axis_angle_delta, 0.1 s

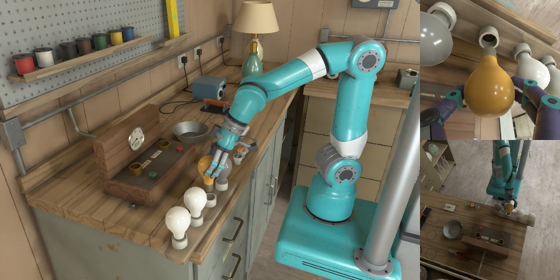R 378 160 1024, 41 21 -89, -45 89 0, 51, tips 0 -34 122, 10 31 123, -10 31 123. Camera 89 834 1500, 35 -81 -47, -92 -39 0

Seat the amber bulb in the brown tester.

position: 3.5 0.2 2.8; rotation: -0.01 0.00 -1.00 2.6; gripper: 3.6; thumb: 0.0 0.8 -0.1; index: 0.0 -0.5 -0.1; middle: 0.0 -0.5 -0.1
